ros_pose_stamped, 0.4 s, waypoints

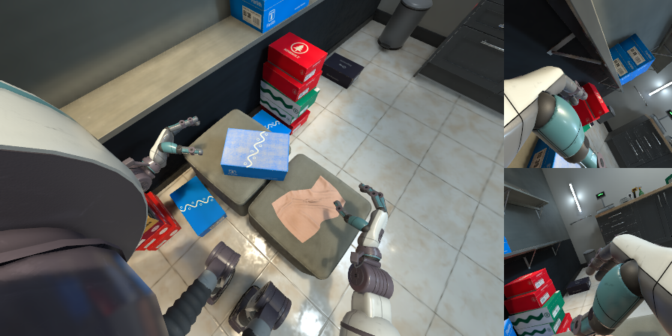R 582 -131 573, 52 74 -43, 85 -36 39, 80, tips 22 8 153, 30 108 155, 6 109 154. L 411 434 648, 78 -63 -2, -63 -78 4, 119, tips 21 13 152, 30 -130 154, 6 -130 154. Base. Head 37 65. Camera 226 37 1208, 33 26 -91, 61 -79 0
right_pose: {position: {x: 0.5819, y: -0.1308, z: 0.5728}, orientation: {x: -0.645, y: -0.547, z: -0.516, w: 0.137}}
right_gripper: {position: 0.0798}
right_thumb: {thumb_x: 0.0215, thumb_y: 0.0084, thumb_z: 0.1532}
right_index: {index_x: 0.0298, index_y: 0.1084, index_z: 0.1549}
right_middle: {middle_x: 0.0059, middle_y: 0.1087, middle_z: 0.1545}
left_pose: {position: {x: 0.4107, y: 0.4343, z: 0.6482}, orientation: {x: 0.679, y: -0.226, z: 0.654, w: 0.244}}
left_gripper: {position: 0.1190}
left_thumb: {thumb_x: 0.0214, thumb_y: 0.0135, thumb_z: 0.1519}
left_index: {index_x: 0.0299, index_y: -0.1295, index_z: 0.1536}
left_middle: {middle_x: 0.0058, middle_y: -0.1300, middle_z: 0.1545}
base: {forward: 0.0000, left: 0.0000, turn_left: 0.000}
head: {pan: 0.653, tilt: 1.136}

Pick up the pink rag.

right_pose: {position: {x: 0.5670, y: -0.1055, z: 0.5381}, orientation: {x: -0.628, y: -0.689, z: -0.346, w: 0.103}}
right_gripper: {position: 0.0759}
right_thumb: {thumb_x: 0.0215, thumb_y: 0.0093, thumb_z: 0.1532}
right_index: {index_x: 0.0298, index_y: 0.1060, index_z: 0.1549}
right_middle: {middle_x: 0.0058, middle_y: 0.1062, middle_z: 0.1545}
left_pose: {position: {x: 0.4107, y: 0.4344, z: 0.6482}, orientation: {x: 0.679, y: -0.226, z: 0.654, w: 0.244}}
